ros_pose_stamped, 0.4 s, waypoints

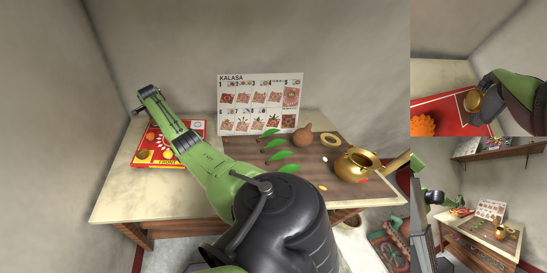R 718 -394 832, -6 -20 -98, 97 -24 -1, 61, tips 15 9 125, 24 85 125, 7 85 126, -10 40 66. Base. Head -50 45. Camera 103 -63 1351, 46 -54 -71, -77 -64 0
pose: {position: {x: 0.7181, y: -0.3941, z: 0.8324}, orientation: {x: 0.781, y: 0.615, z: -0.085, w: 0.062}}
gripper: {position: 0.0612}
thumb: {thumb_x: 0.0154, thumb_y: 0.0088, thumb_z: 0.1248}
index: {index_x: 0.0239, index_y: 0.0852, index_z: 0.1252}
middle: {middle_x: 0.0065, middle_y: 0.0848, middle_z: 0.1256}
ring: {ring_x: -0.0099, ring_y: 0.0399, ring_z: 0.0656}
base: {forward: 0.0000, left: 0.0000, turn_left: 0.000}
head: {pan: -0.872, tilt: 0.784}

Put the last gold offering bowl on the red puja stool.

pose: {position: {x: 0.6495, y: -0.4732, z: 0.9507}, orientation: {x: 0.832, y: 0.536, z: -0.141, w: -0.033}}
gripper: {position: 0.0680}
thumb: {thumb_x: 0.0154, thumb_y: 0.0054, thumb_z: 0.1247}
index: {index_x: 0.0238, index_y: 0.0883, index_z: 0.1260}
middle: {middle_x: 0.0065, middle_y: 0.0890, middle_z: 0.1256}
ring: {ring_x: -0.0099, ring_y: 0.0399, ring_z: 0.0657}
